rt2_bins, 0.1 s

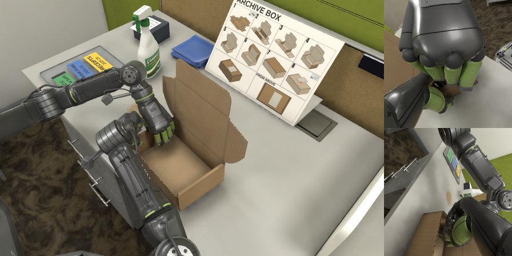R 465 153 73, 50 -2 -86, 8 100 3, 0, tips 17 41 105, 19 50 106, 6 45 63, -10 43 56, -22 42 51. L 517 160 23, 0 2 -100, -10 99 2, 11, tips 15 -33 123, 20 -58 124, 4 -59 122, -12 -59 120, -28 -61 109. Base. Camera 273 -398 781, 37 54 -76, 83 -56 1

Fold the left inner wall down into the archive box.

0 128 128 128 128 128 128 255 128 128 128 128 128 128 128 128 128 128 128 128 128 128 128 130 131 140 128 128 128 228 128 129 128 128 126 128 128 126 128 128 126 128 128 126 128 128 128 128
